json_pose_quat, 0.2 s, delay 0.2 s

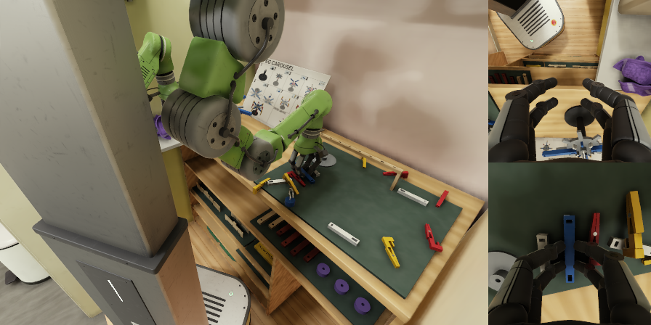R 380 -338 23, -1 0 -100, -67 75 0, 10, tips 18 -12 145, 18 13 145, -18 13 146, -18 -13 146. L 365 140 156, 10 -6 -99, 56 83 0, 38, tips 18 27 147, 18 -27 147, -18 -27 147, -18 27 147. Base. Camera -326 -342 558, 76 25 -60, 31 -95 0
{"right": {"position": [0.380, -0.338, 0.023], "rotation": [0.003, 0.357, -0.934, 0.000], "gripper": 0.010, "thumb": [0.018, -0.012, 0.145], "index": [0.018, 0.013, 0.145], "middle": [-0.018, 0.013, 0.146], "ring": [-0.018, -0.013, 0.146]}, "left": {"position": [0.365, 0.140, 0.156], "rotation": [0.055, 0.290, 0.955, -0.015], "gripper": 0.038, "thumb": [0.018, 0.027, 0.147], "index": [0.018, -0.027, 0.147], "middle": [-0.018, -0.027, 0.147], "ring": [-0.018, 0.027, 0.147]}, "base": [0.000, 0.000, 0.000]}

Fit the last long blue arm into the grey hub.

{"right": {"position": [0.381, -0.337, 0.024], "gripper": 0.000, "thumb": [0.018, 0.010, 0.133], "index": [0.018, -0.019, 0.126], "middle": [-0.018, -0.021, 0.125], "ring": [-0.018, 0.020, 0.126]}}
